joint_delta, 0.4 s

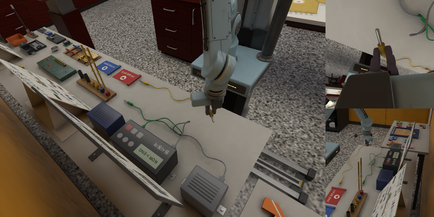R joints -7 31 21 122 -30 36 -9, 446 173 878, -1 0 -100, 69 -72 -1, 12. Torso joints 488. Base. Camera 868 369 1402, -46 -50 -74, -65 76 -11

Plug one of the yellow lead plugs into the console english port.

R530588398379569510643488 B500500500
